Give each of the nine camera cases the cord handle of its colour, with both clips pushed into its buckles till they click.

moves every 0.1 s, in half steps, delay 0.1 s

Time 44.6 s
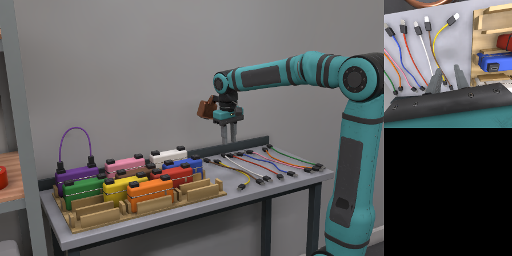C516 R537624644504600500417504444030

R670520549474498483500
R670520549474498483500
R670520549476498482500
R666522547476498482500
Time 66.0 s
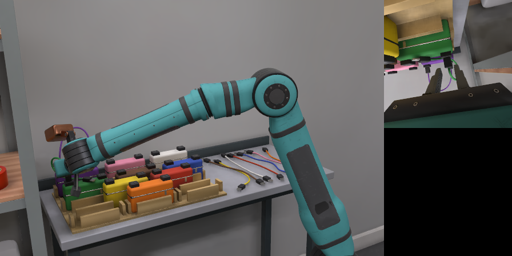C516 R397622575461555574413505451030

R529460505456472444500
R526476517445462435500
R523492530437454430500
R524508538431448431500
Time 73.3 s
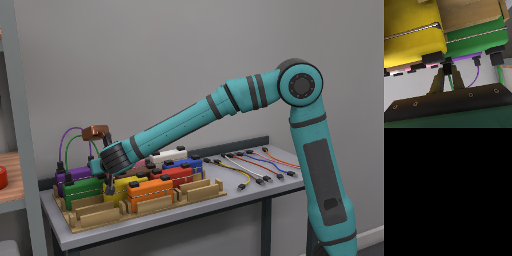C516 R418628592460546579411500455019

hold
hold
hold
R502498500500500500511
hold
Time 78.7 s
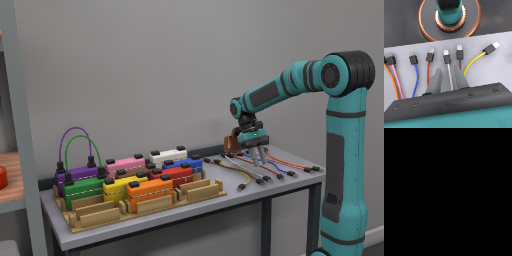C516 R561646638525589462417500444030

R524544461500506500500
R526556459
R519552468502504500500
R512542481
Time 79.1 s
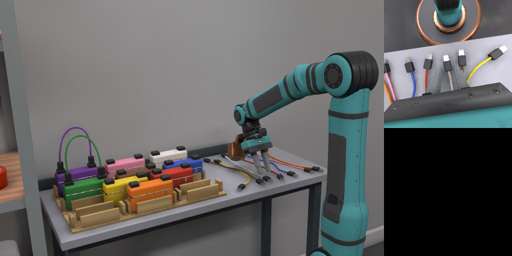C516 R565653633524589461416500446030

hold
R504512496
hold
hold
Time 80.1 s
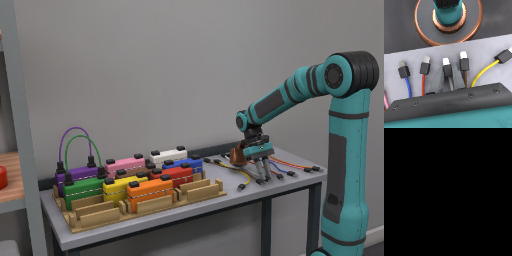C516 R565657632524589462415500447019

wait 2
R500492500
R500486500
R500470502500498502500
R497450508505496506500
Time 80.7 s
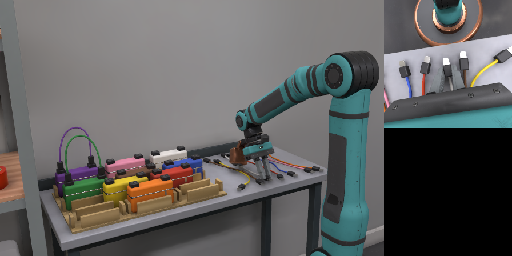C516 R565655632524589462415500447019

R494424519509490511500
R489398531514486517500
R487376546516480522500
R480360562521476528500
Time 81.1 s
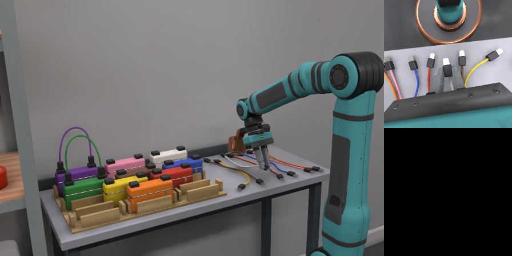C516 R564642636520593468419497441020

R476354577525474530500
R471352589527472529500
R468356600527472527500
R465364610525472526500
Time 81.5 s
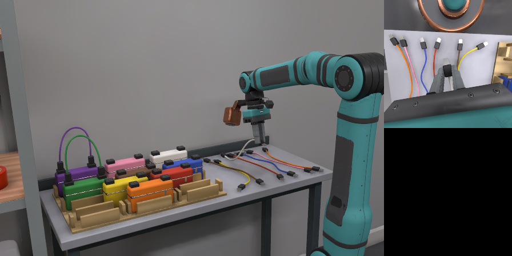C516 R559619649508598483429494429019

R462374620525474524500
R457382627522474522500
R457390631522474518500
R457394631520474514500
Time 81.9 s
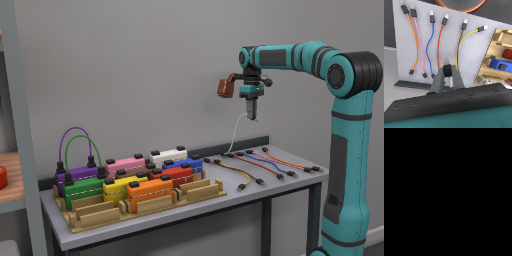C516 R553600668497600496441495419019

R460392621515474513500
R466384604513476509500
R472382581511480507500
R480384558509484505500
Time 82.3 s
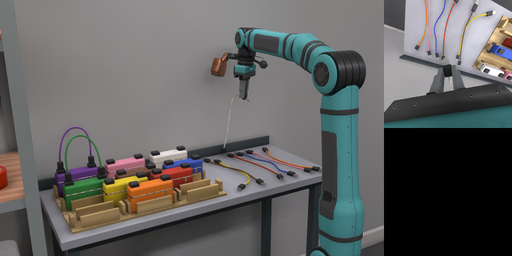C516 R548583686492600502452498412019

R488398535504488504500
R494412519502490502500
R497436506
hold
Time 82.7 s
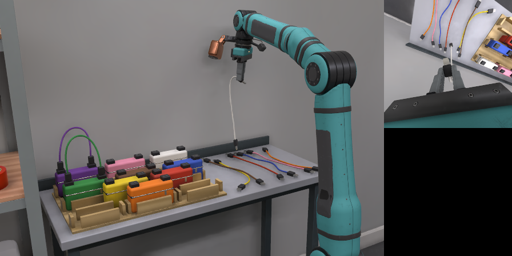C516 R546569691490599504458499409019

hold
hold
hold
hold
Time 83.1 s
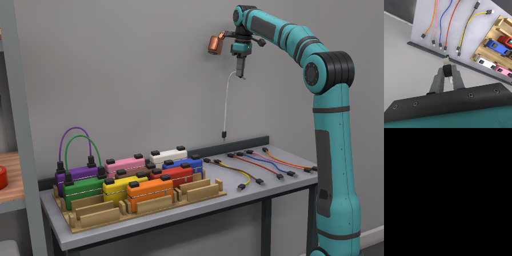C516 R546567691490599504458499409019

hold
hold
hold
hold
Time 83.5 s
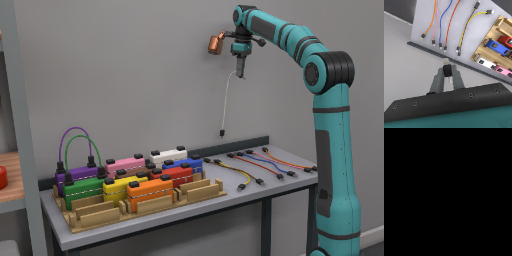C516 R546567691490599504458499409019

R498478496500492500500
R491456495500484498500
R483422494502466498500
R473402493502450498500
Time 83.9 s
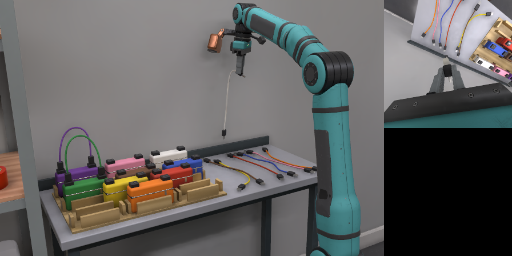C516 R545562691491600503465500406019

R459400490500432498500
R444416488500420500500
R426446479500414500500
R410470469502414502500
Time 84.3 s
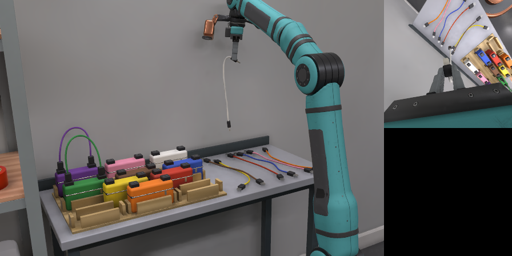C516 R537549690491600500504500400019

R395486452502424502500
R383494438502438502500
R378498424498460502500
R379498414496476500500
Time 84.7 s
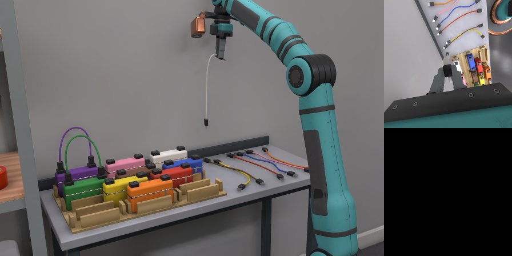C516 R520547682491600498539502408019

R387498413
R397500416
R410506425
R421514436
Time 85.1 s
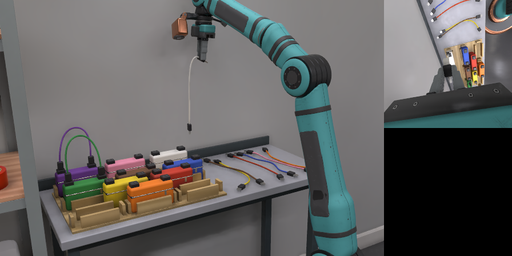C516 R503548669491600496544500410019

R434526446
R447534457
R463534468
R475528476
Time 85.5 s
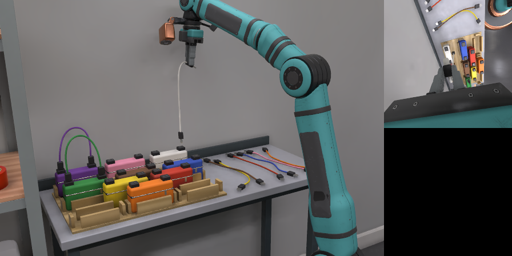C516 R494553662491600496544500410019

R486518485
hold
hold
hold
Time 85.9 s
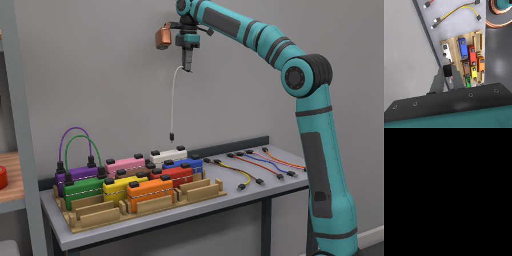C516 R492555660491599495544500410019

hold
hold
hold
R502496498
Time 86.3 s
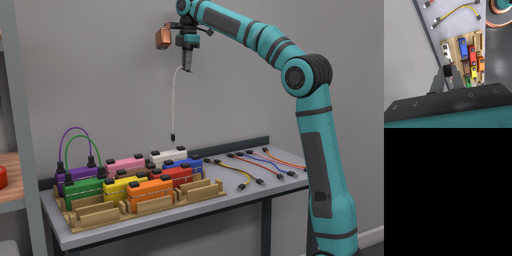C516 R492555660491599495544500410019

hold
hold
hold
hold
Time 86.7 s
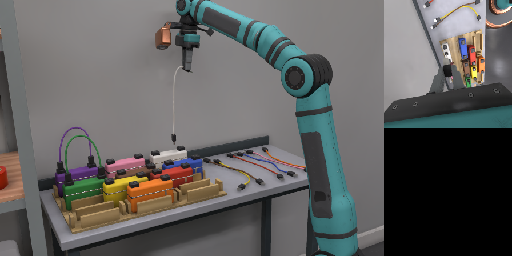C516 R492555660491599495544500410019

hold
hold
hold
hold
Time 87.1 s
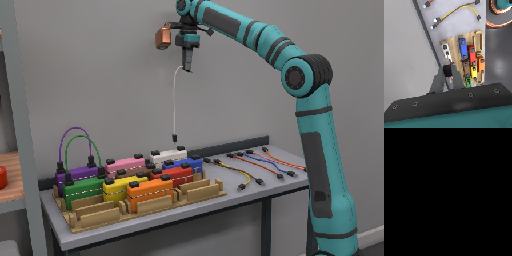C516 R492555660491599495544500410019

hold
hold
hold
hold
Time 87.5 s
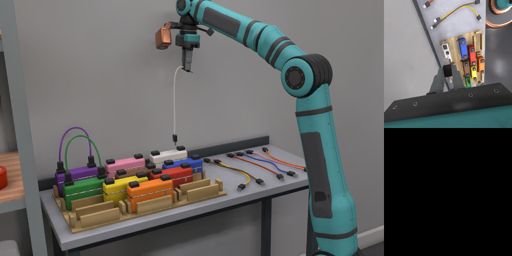C516 R492555660491599495544500410019

hold
hold
R500506500500496500500
R496516500500490500500
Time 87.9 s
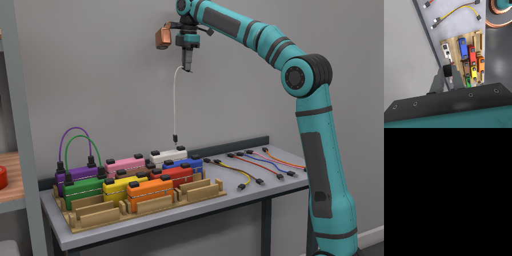C516 R492555660491599495544500410019

R484534498498486504500
R469552493497486508500
R451572491493490515500
R435588489490498521500
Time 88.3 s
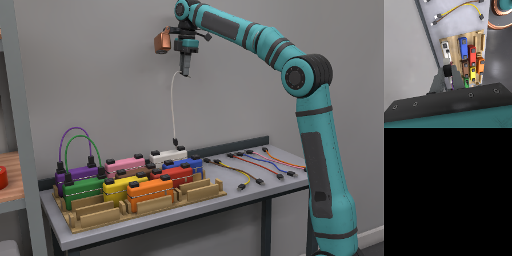C516 R488562660488599493550500413019

R418598488487516529500
R412600487487536533500
R415594491490558535500
R423588494492576535500
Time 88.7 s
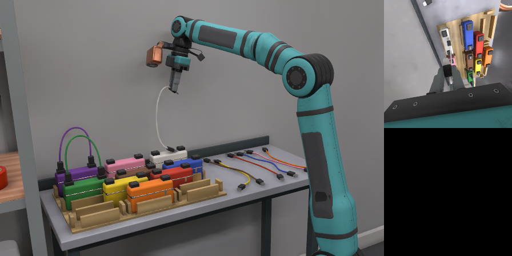C516 R475578658472595490537501407019

R435578497495592531500
R447568497499604528500
R457562494504610524500
R463558492506612523500
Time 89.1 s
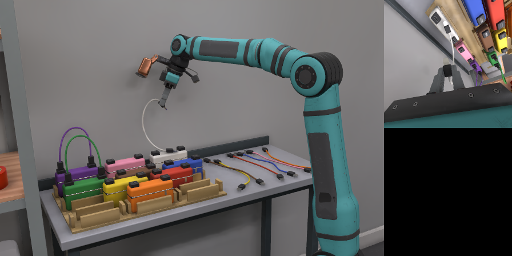C516 R465590658457590507486501401019

R469558489513604525500
R474560485517594526500
R480564482523582528500
R484564480525568528500
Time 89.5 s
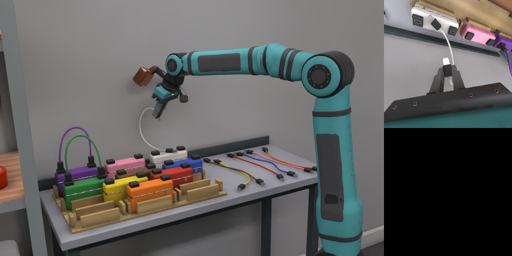C516 R461600656458583536437502422019

R486566479529558527500
R490564477531548529500
R494564477533536529500
R497562474535528527500
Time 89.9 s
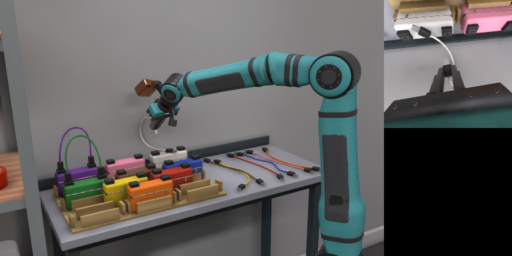C516 R459611653461569561417502444019

R500560476535520525500
R502556476532516523500
R502544480526508517500
R505530485520504514500
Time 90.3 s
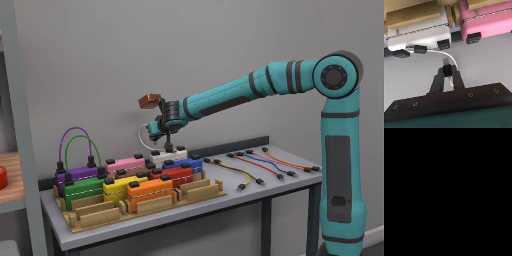C516 R459621650460552575412501453019

R503516490513502509500
hold
hold
hold
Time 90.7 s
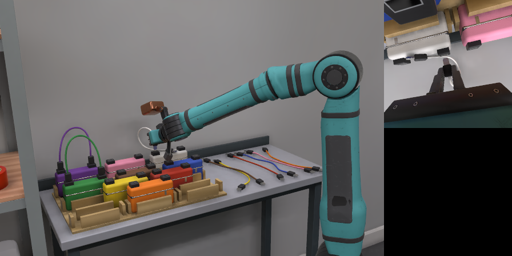C516 R459623649459547578411500454019

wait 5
R504496502
hold
hold
R502498500
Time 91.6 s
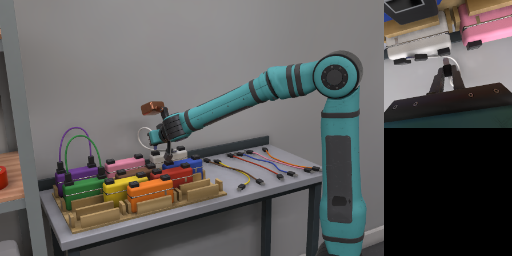C516 R460623649459547578411500454019

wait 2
R500504500
R500510500
R500516500
R500520500
